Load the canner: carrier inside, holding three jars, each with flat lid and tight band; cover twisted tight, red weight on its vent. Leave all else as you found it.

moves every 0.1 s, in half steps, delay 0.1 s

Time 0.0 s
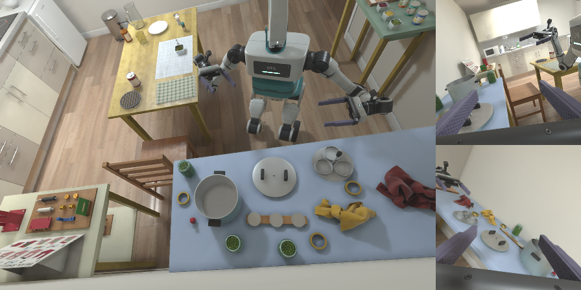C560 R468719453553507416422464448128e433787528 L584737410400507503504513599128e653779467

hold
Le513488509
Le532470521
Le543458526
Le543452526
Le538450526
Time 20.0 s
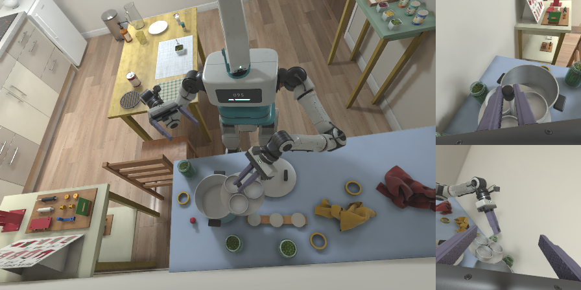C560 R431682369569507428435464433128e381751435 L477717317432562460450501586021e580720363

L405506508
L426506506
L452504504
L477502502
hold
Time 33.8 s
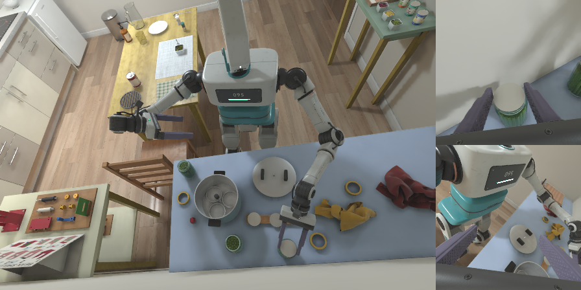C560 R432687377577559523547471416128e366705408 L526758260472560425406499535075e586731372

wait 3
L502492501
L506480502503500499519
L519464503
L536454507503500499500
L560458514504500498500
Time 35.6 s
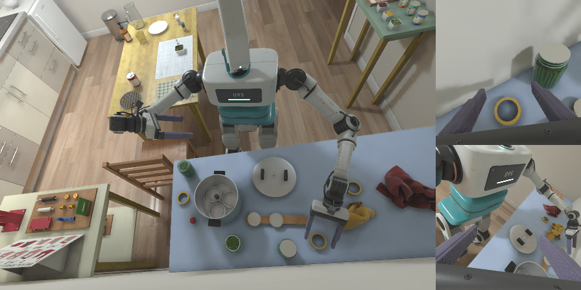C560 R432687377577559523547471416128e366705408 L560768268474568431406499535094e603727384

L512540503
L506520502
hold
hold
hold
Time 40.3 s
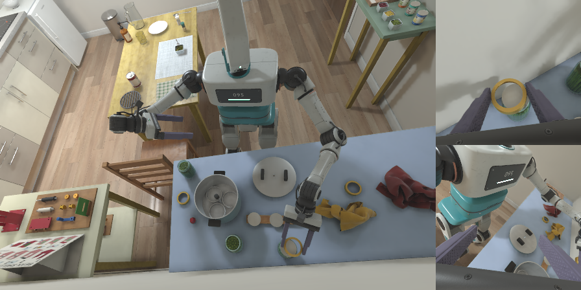C560 R432687377577559523547471416128e366705408 L527751260476570432406500534072e583724366

hold
hold
hold
hold
L500504500
L500508500
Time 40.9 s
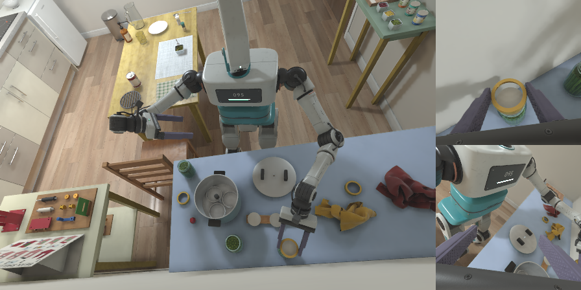C560 R432687377577559523547471416128e366705408 L526751260475569432406500534072e582724366

L500512500
L500516500
L500518500
L502520501
L502520501
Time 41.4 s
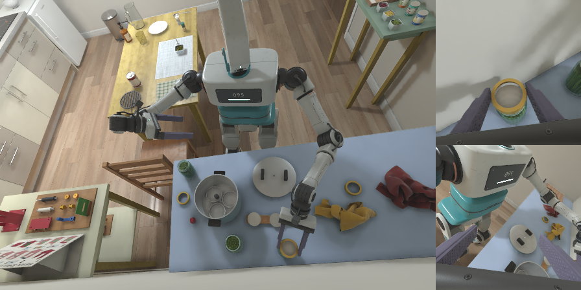C560 R432687377577559523547471416128e366705408 L526755260476569432406500534072e582725367

L502516501
L499512502
L499508502500502500500
L500504500
hold
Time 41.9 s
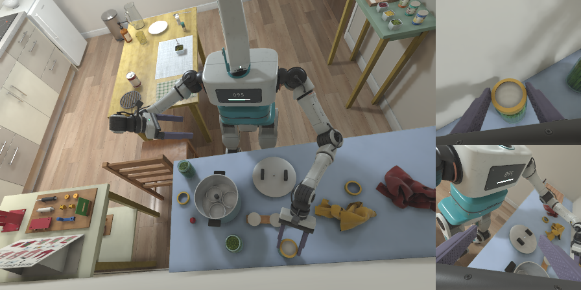C560 R432687377577559523547471416128e366705408 L526759260475570433406500535072e582727368

hold
L500502500500500500537
hold
hold
hold
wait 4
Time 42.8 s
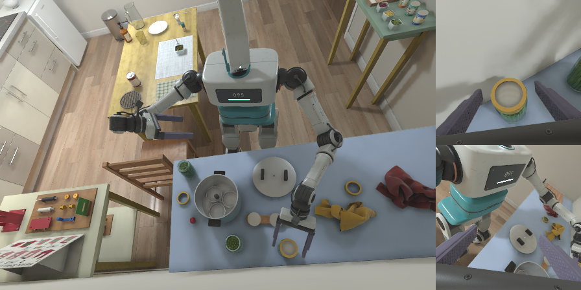C560 R432687377577559523547471416128e366705408 L526759260475570433406500535109e582727368

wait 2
L500508500497502501500
L498518499493504503500
L499530497489508505500
L498540496486510507500
L498548496483512508500
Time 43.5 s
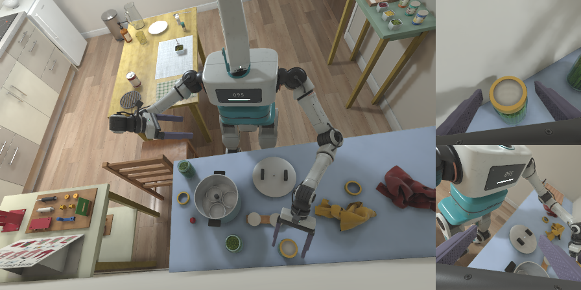C560 R432687377577559523547471416128e366705408 L526764260470565430408500539109e585731371

L497550498483512508500
L498548499483512508500
L498546499483512508500
L498534499488508507500
L498520499492506504500
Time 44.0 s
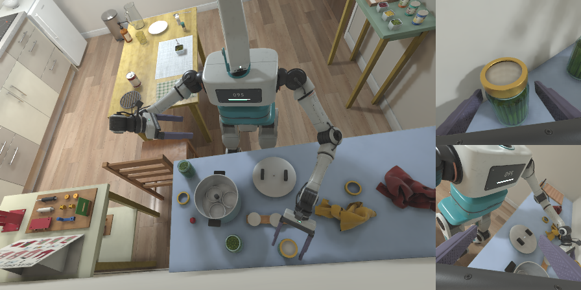C560 R432687377577559523547471416128e366705408 L525777259458551425413500549109e587737377

L498510499
hold
L499500502
L499498502500500500460
L500500500500500500460
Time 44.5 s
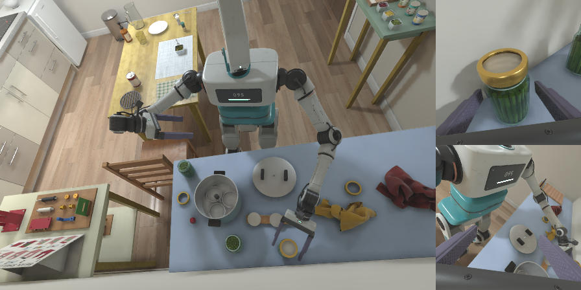C560 R432687377577559523547471416128e366705408 L525779259456548424414500550109e587738378

L500500500500500500460
L500500500
hold
hold
L500500500500500500460
L500500500500500500460
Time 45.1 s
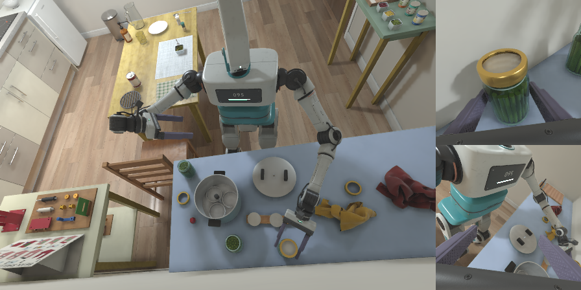C560 R432687377577559523547471416128e366705408 L525779259456548424414500550077e587738377

L500500500500500500490
L500500500500500500490
L500500500500500500490
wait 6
R504504501499496502500e498490499 L500490500
R507510500498490506500e501488496 L498478503
R512518503496480509500e506476484 L493458514500504500500
R517526504494472513500e506466484 L485438526497508501500
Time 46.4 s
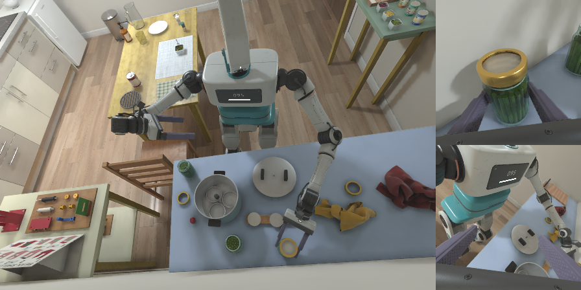C560 R433689377574562527552472419128e366703407 L525777260456550425414500551077e587738378

R518532505493470514500e507456483 L481432543497512501500
R519532503492468516500e508454484 L475432555499514502500e523488508
R519532503490468515500e512454482 L471434560499516502500e540474515
R521532502490468515500e515458481 L469434564499518502500
R519532501489468512500e520460477 L472436563499518502500
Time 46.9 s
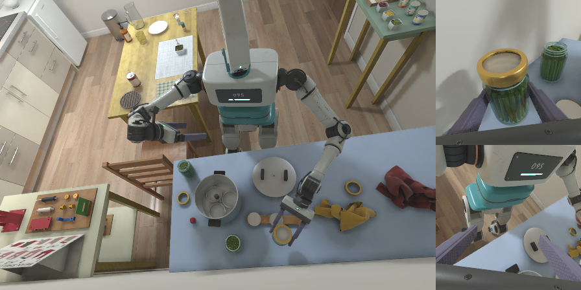C560 R438697377554573541577476441128e369692402 L519761273447550431421500561077e596733381

R519530501489468512500e520468477 L469438564499518502500
R519530501487468513500e524470475 L467452570499518502500
R520532499485468512500e525464478 L465460573498518503500
R521532497486468510500e525464481 L464482579499516502500
R519530496484468509500e523464484 L464486579499516502500
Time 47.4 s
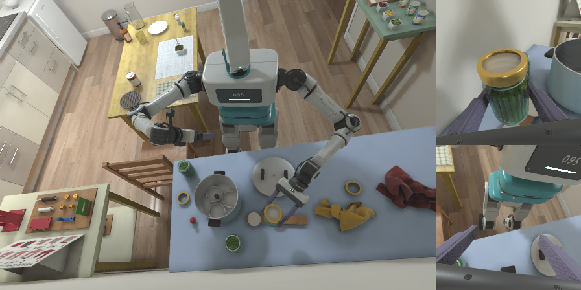C560 R444706377531583546594481470128e375683396 L510749292436549440431500573077e604727385

R519530496483468508500e523462487 L463492584500518500500
R519532496484468506500e524460490 L462494585500518500500
R522530496484468506500e526458491 L463496584499516502500
R522530496484468506500e526462491 L463498584499516502500
R521528495483470503500e524476490 L463496584500518500500
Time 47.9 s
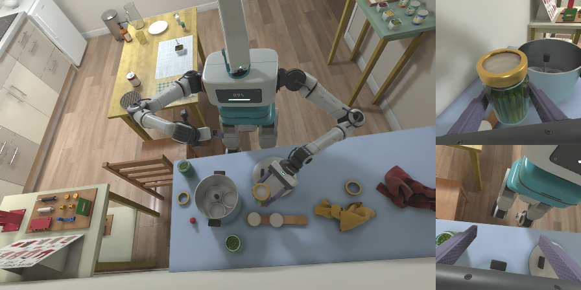C560 R449714376511591540599486503128e382672392 L500748315428549451443500582077e609726390

R518526495483472503500 L463496584500518500500
R515520496487478501500 L463498584501518503500
R511512498493486500500 L466504583501516503500
R506506499497494501500 L468516580500516500500
L469528575500518500500
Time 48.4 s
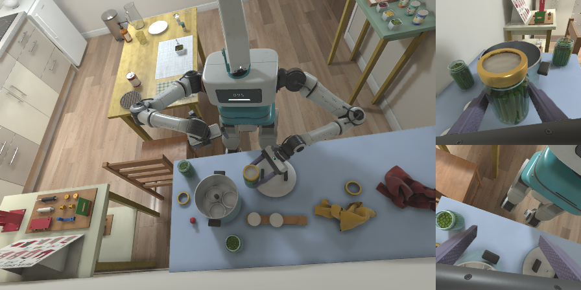C560 R454720375502595531596490525128e387669388 L490750340421549464458500591077e611728395

L470540569500518500500
L472550566500518500500
L472554566499518502500
L474554564501516503500
L475552563502516501500e492518509
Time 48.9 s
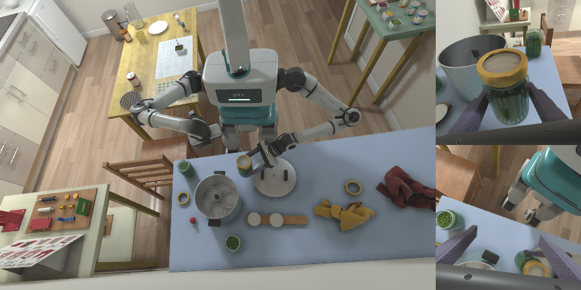C560 R454720374502595531596490525128e387669388 L482764358416548477474500597077e609734399

L478548558500514500500e491514506
L483534544500510500500
L490520529500508500500
L495508514
L499500504
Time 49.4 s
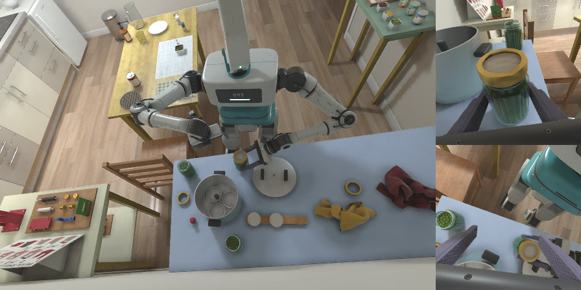C560 R454720375502595531596490525128e387669388 L478773368414549485483500598077e608737400

hold
hold
R506508499497496501466 L500500500
R514518497493490500500 L500504500
R527530496491484499500 L502508501
R535538495488478499500 L502512501
